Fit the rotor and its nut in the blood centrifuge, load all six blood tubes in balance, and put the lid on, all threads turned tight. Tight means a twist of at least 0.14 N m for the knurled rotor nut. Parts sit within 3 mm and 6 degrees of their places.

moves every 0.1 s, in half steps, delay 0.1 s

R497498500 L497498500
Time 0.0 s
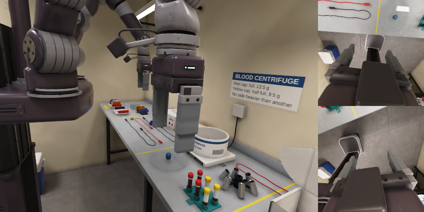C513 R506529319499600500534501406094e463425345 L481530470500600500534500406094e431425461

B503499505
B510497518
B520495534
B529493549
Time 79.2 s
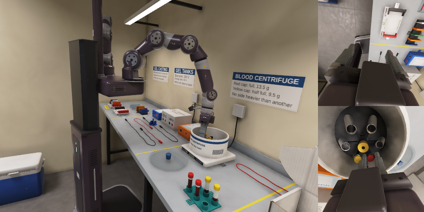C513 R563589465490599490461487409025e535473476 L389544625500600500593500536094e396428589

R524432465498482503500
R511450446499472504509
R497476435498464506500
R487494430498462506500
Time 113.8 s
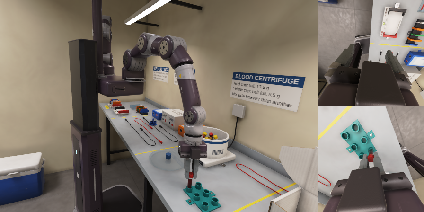C513 R534597390501600491400500491019e512482426 L389544625500600500593500536094e396429589

R500392503500498500500
R504386505500494500500
R507392510499488502500
R514412518499478502500
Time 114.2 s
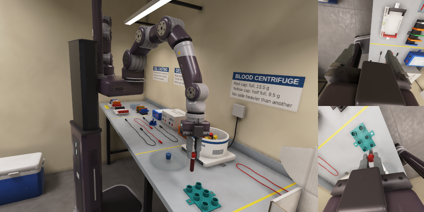C513 R535576391502599490401500489019e508463430 L389544625500600500593500536094e397429589

R519440527499468502500
R524468531498462503500
R526488532498462503500
R523498532496462502500
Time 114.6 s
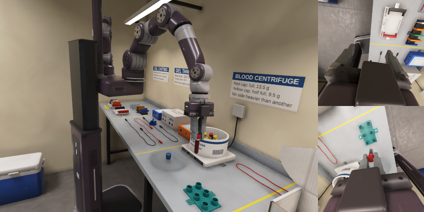C513 R539562396502599489405499468019e508453437 L389544625500600500593500536094e397429589

R523498532496462502500
R523498532496464502500
R523498532496462502500
R523498532496462502500
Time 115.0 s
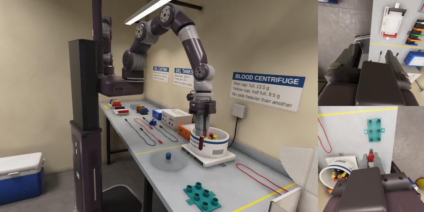C513 R544562402504599487418495443019e511451441 L389544625500600500593500536094e397429589

R521498531496464502500
R520498533496462502500
R522498534496462502500
R520498533495464504500
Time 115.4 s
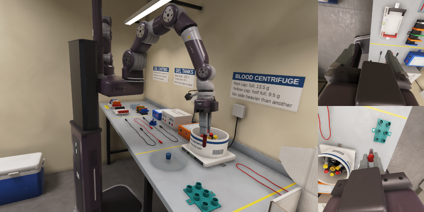C513 R549562409506599485438492422019e513450445 L389544625500600500593500536094e396429589

R519498534495464504500
R519498534495464504500
R517498533495462504500
R517498533495462504500
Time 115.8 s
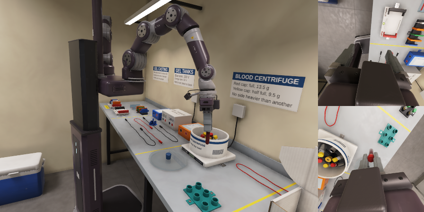C513 R554562416508598483462487408019e516450450 L389544625500600500593500536094e397429589

R516498535495464504500
R516498535495464504500
R516500535495464504500
R513500535494462505500
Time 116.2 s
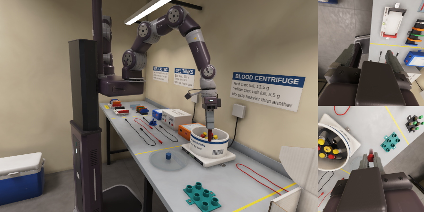C513 R558562423510598481489482402019e518449455 L389544625500600500593500536094e397429589

R511498536494462505500
R512498537494464505500
R512498537494464505500
R509498537494464505500
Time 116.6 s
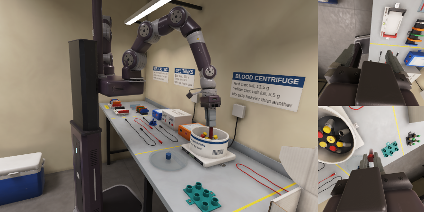C513 R561562431511597479518478404019e520448460 L389544625500600500593500536094e397429589

R509498537494464505500
R509500537494464505500
R508500539494462505500
R507498538494464505500
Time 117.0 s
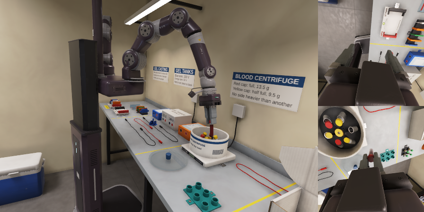C513 R564562439513597478544474414019e521448465 L389544625500600500593500536094e397429589

R507498538492464507500
R505500539492464507500
R507498538492464507500
R505498536492464507500
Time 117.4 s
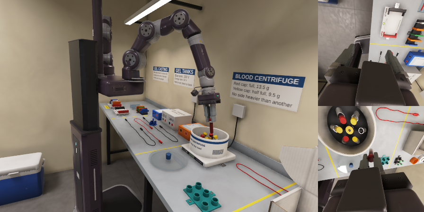C513 R566562447515596476567472431019e522448471 L389544625500600500593500536094e397429589

R505498536492464507500
R505498539492464507500
R505500539492464507500
R505500536492464507500
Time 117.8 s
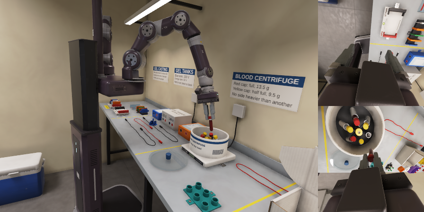C513 R567561454516595474583473451019e523447476 L389544625500600500593500536094e397429589

R505500536492464507500
R506502535491464506500
R507512530491466506500
R511534516492472507500
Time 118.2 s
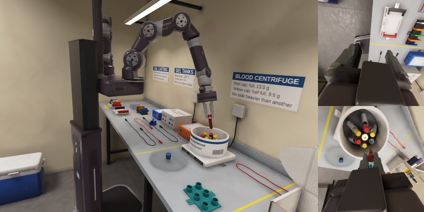C513 R569562463518594473595476481019e524448482 L389545625500600500593500536094e397429589

R515558496495478506500
R516566482
R512560477
R505536484500500497500
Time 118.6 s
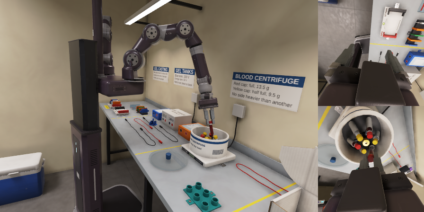C513 R572573464518594472598480497019e529457482 L389545625500600500593500536094e396429589

hold
R498496499
R497498500500500500500
R498500499
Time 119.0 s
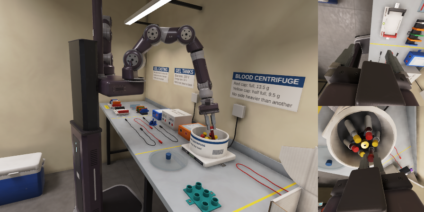C513 R573577462520594472598479497019e530462481 L389545625500600500593500536094e396429589

hold
hold
hold
hold
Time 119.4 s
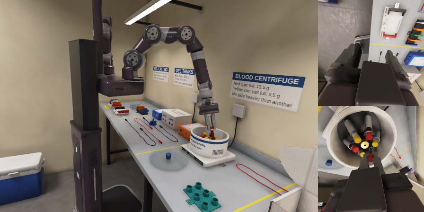C513 R573577462519594472598479498019e531462481 L389545625500600500593500536094e396429589

hold
R498498499
hold
R497498498
hold
R498498499
hold
R501506496499500502500
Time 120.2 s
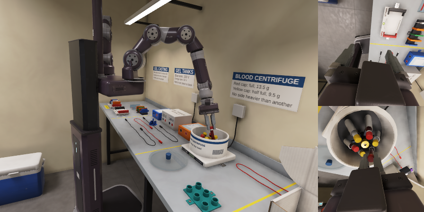C513 R573577462520594472598479498019e530462481 L389545625500600500593500536094e396429589

R505520486498502503500
R510532480497502500500
R511540478
R508544479
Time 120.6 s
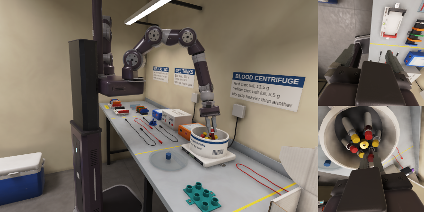C513 R574582459518594470598480497019e533466479 L389545625500600500593500536094e396429589

R508546479
R505536484
R503514492
R500504497
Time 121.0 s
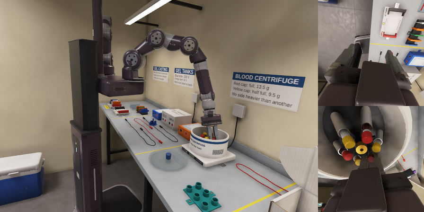C513 R576591455518594470598480497019e535475476 L389544625500600500593500536094e396429589

hold
hold
R500504497500500503510
R500504497500500500506
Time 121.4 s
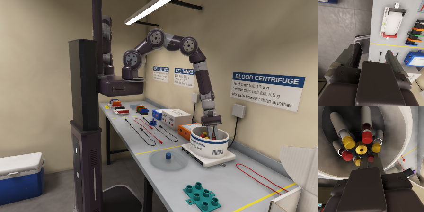C513 R576591455519594470598480497019e535475476 L389545625500600500593500536094e396429589

hold
hold
R499492502500500500500
R493468512
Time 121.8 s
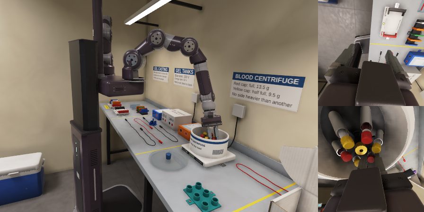C513 R576592455518594470598480497025e535476476 L389544625500600500593500536094e397429589

R487440520500502500531
R480422500503508500500
R474420468508518499500
R474438435513526500500
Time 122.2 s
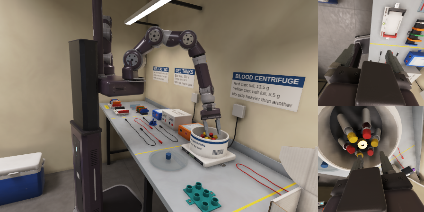C513 R574581457518594470598480495056e532465478 L389545625500600500593500536094e397429589

R476456406513532500500
R474468398512534501500
R469468399512534501500
R458466403511534498500
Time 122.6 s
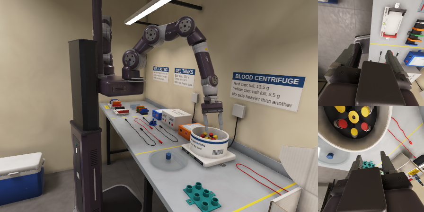C513 R568570440512596476594481472056e529455464 L389544625500600500593500536094e396429589

R445464411510536497500
R432462421508538496500
R421464428505536496500
R413466439505534496500
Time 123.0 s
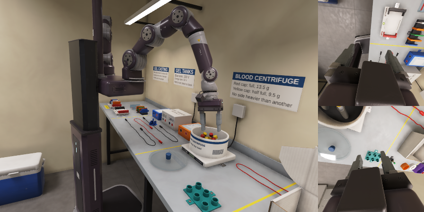C513 R557563421509598482582482446056e520449451 L389544625500600500593500536094e397429589

R409466448505534496500
R405466453505534494500
R407468457504532495500
R416472462502528497500
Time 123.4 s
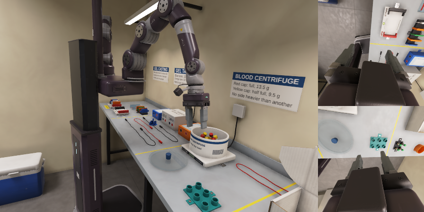C513 R537556409509598484565482426056e506441444 L389544625500600500593500536094e397429589

R433478469504524498500
R462488484503514500500
R488496496
hold
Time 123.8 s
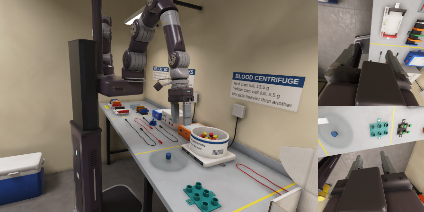C513 R523552403509598485551483416056e497437442 L389544625500600500593500536094e396429589

hold
hold
hold
hold
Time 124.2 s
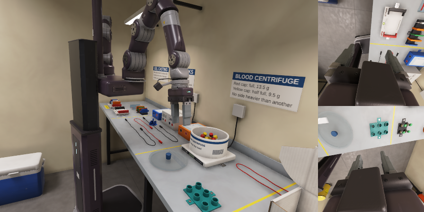C513 R523552403509598485551483416056e497437442 L389544625500600500593500536094e397429589

hold
hold
B502503500
B508512500
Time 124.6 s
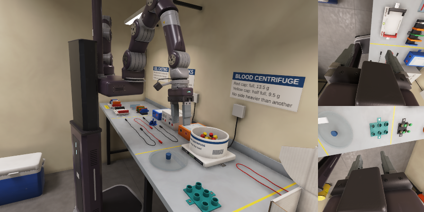C513 R523552403509598485551483416056e497437442 L389544625500600500593500536094e397429589

B517525500
R499494512 B525536501
B530544501
B532547501
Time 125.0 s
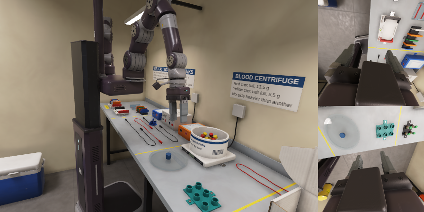C513 R521552416509599485552483416056e495437454 L387544639500600500593500537094e395429601

B531546501
B527541501
B521531500
B513519500
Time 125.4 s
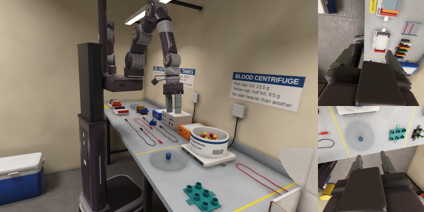C513 R519551441509598485552482416056e493437477 L384545663500600499593500537094e392429624

hold
R502504491
hold
hold
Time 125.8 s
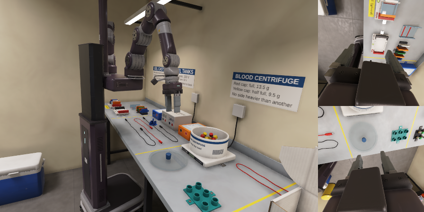C513 R518552444509598485552483416056e492437483 L384544665500600500593500537094e391428629

hold
hold
hold
hold
